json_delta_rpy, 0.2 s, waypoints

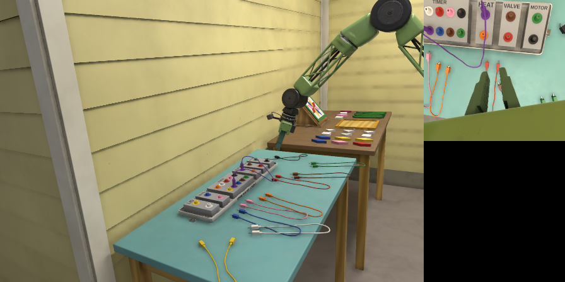R 891 36 970, 32 11 -94, 34 -94 0, 22. Base. Camera 361 1348 1400, 54 -80 -26, -84 -54 -8

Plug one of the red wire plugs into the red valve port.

{"arm": {"position": {"x": -13.7, "y": 1.0, "z": -7.2}, "rotation": {"roll": 1.2, "pitch": -2.9, "yaw": -4.5}, "grip": 0.25}, "base": {"forward": 0.0, "left": -0.1, "turn_left": 0.0}}
